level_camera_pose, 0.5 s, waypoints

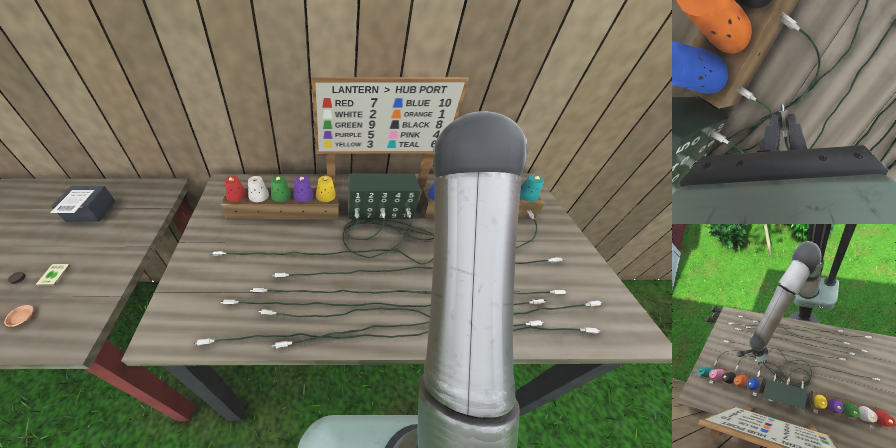R 346 596 606, 20 97 16, 62 0 -78, 11. Base. Head 0 46. Camera 704, 0 72 70, 100 0 0
R587649402520597516562500422011 B500500500 E500500

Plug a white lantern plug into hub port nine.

R560652411508597524595500469000
